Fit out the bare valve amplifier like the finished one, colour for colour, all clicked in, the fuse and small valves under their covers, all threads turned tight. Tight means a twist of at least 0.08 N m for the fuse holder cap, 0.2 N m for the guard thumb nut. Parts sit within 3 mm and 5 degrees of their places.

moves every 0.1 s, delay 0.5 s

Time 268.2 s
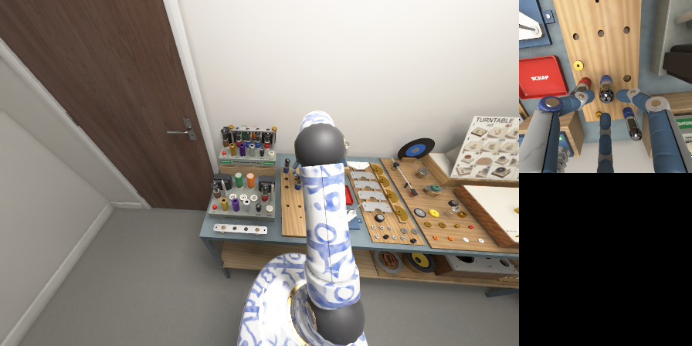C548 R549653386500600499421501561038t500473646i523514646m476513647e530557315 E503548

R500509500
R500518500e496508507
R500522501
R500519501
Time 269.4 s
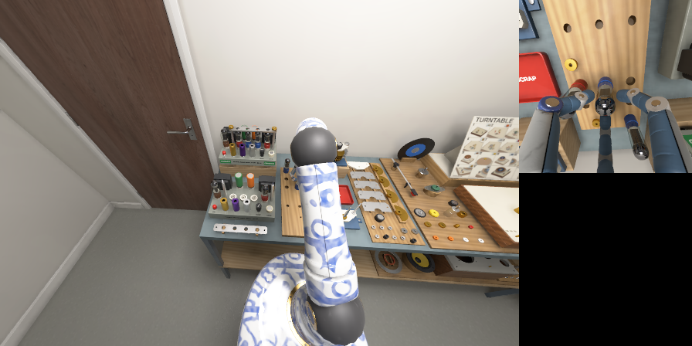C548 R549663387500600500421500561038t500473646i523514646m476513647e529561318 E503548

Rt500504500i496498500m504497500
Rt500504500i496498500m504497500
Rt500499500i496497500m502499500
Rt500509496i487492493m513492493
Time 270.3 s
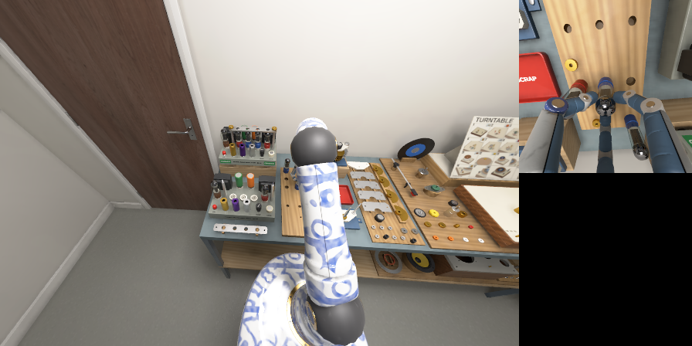C548 R549663386500600500421500561026t500478647i518511647m482510647e529561318 E503548

hold
hold
R500489500
R498479499
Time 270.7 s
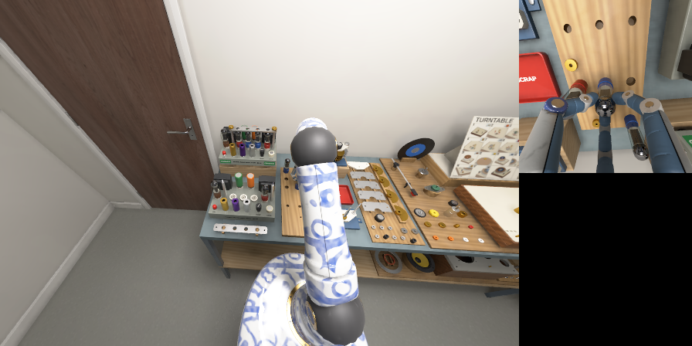C548 R549663386500600500421500561022t500480645i516510646m484508645e529561318 E503548

R491471496
R483468492500501500500
R473466488
R467466485500501500500
R464466485500502500500
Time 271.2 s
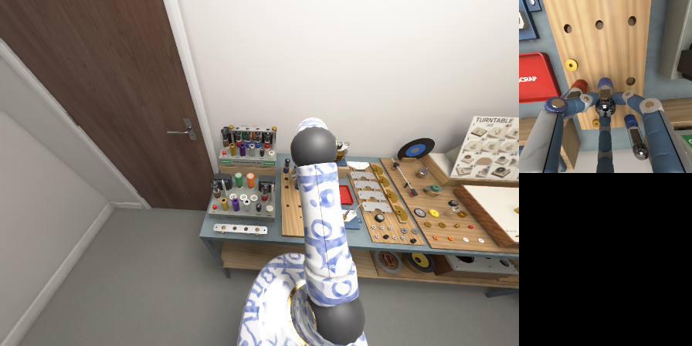C548 R549662386500600500421500561022t500480645i516510646m484508645e529560318 E503548

R464467484
R463468484499502500500
R461470483
R459473482499502500500e489490478
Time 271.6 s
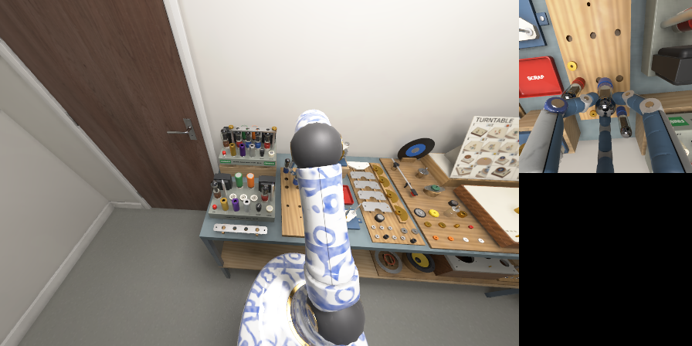C548 R540647382500600500421500562022t500480645i516510646m484508645e525551307 E503548

R459476482
R457478481500502501500i468480474
R457480481500502501500
R456484481500502500500
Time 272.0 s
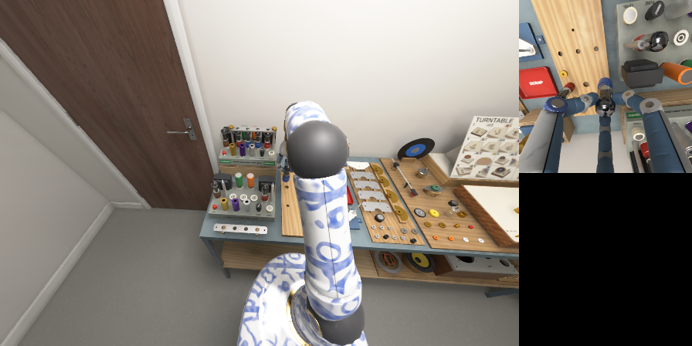C548 R527634376500600501423500564022t500480645i516510646m484508645e523546299 E503548

R459492482499502500500
R472511488
R486530494
R496540499
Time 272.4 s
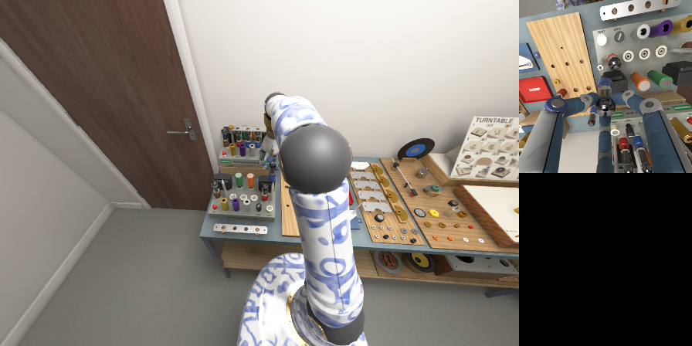C548 R507623367500600501425500566022t500480645i517510646m484508645e519541288 E503548

R499541500
R500534499
R501525500e492505505
R501513500
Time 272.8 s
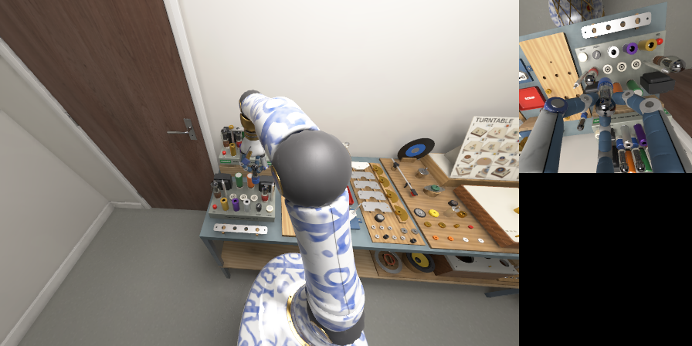C548 R494622361501600500426501568022t500480645i517510646m484508645e516541285 E503548

R500505500
R500501500
hold
hold
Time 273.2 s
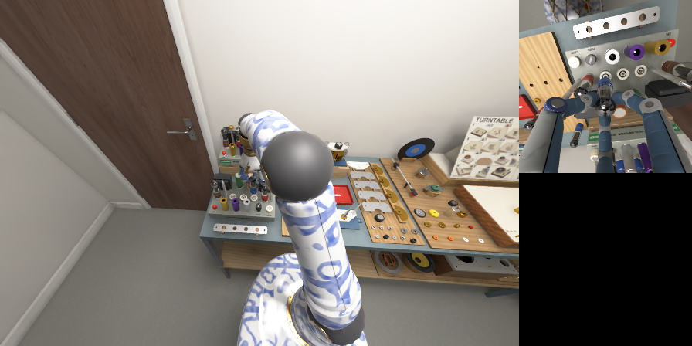C548 R492638360500600499426501568022t500480645i517510646m484508645e513543289 E503548

hold
R500507499
R499514499
R499513500
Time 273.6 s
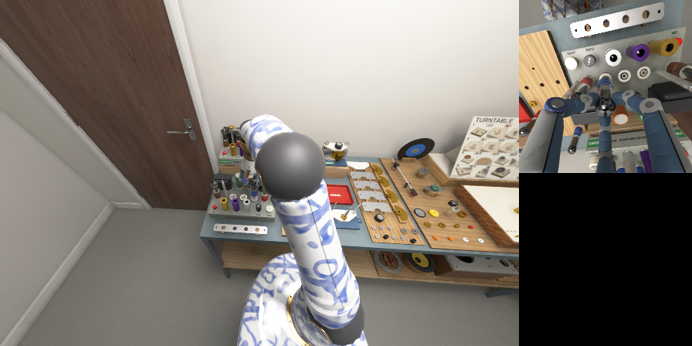C548 R493642360500600500426500568022t500480645i517510646m484508645e511544289 E503548

R500507501
R501505501
R501505501
R501505501i468479473m533484476
R501504501
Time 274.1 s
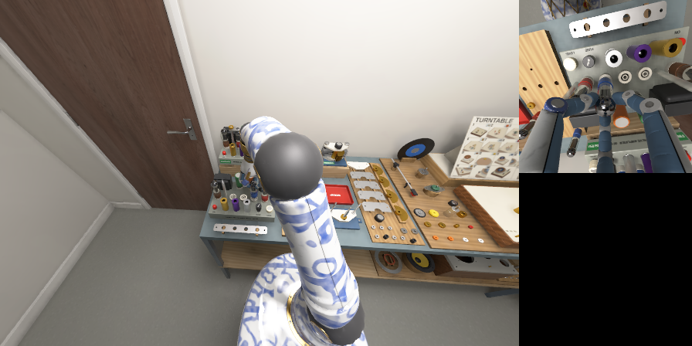C548 R492645360500600500426500568022t500480645i517510646m484508645e511545290 E503548

R500502500
hold
hold
hold
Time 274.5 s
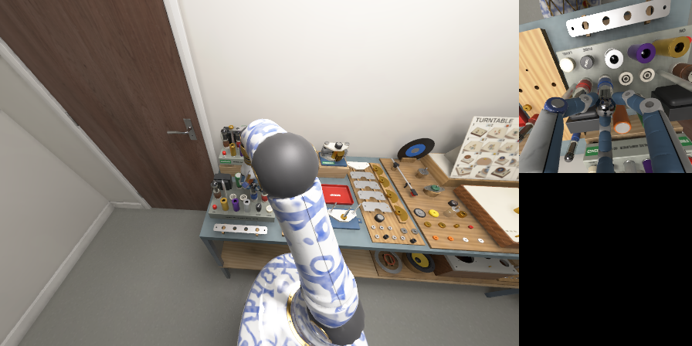C548 R492648360500600499426500568022t500480645i517510646m484508645e510546292 E503548

R501506500
R501511500
R501513499
R500516499500500500500
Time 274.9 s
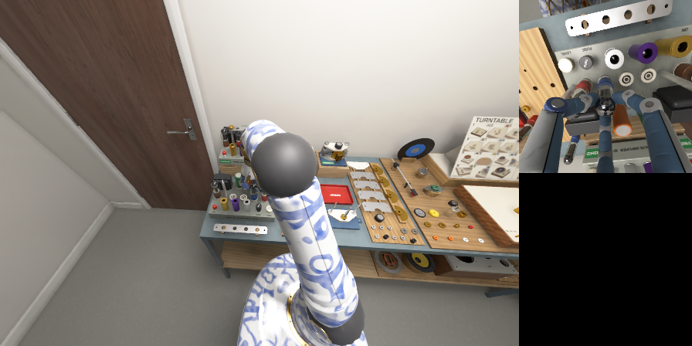C548 R492649360500600499426500568022t500480645i517509646m484509645e510546292 E503548

R500516499i467482475m532481475
hold
hold
R499510499
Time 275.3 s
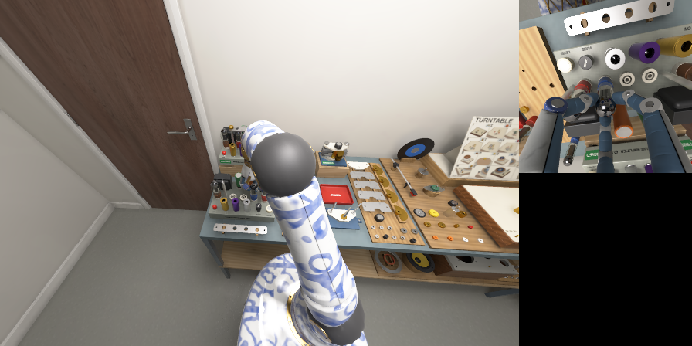C548 R492651361500600500427500568022t500481645i517509645m485509645e509547293 E503548

R499505499
R499500499
R499497499
R500497499
R500497499
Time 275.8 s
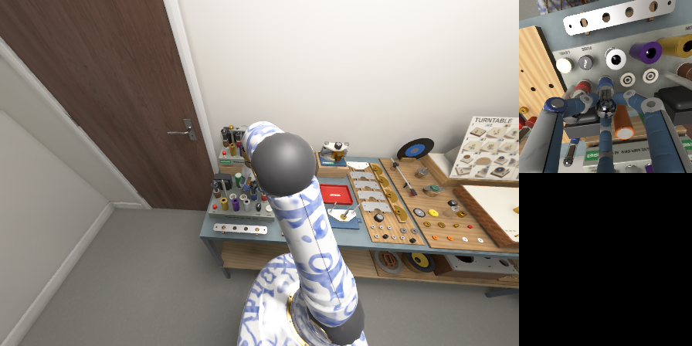C548 R493651361500600501427499568022t500482644i517510645m485509645e509547294 E503548

hold
hold
Rt500514494i482489490m518490490
Rt500501500i499500500m501500500
